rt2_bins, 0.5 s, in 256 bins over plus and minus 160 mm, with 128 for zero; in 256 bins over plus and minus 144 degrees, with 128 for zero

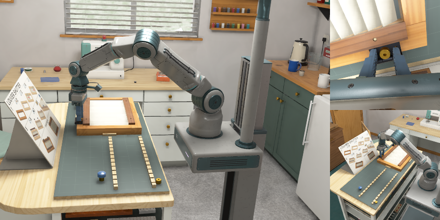R 611 -134 70, 0 0 -100, 20 98 0, 28. Base. Camera 594 1550 708, -20 -92 -33, -98 20 6

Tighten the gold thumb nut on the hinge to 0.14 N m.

0 128 128 128 128 128 180 190 128 128 128
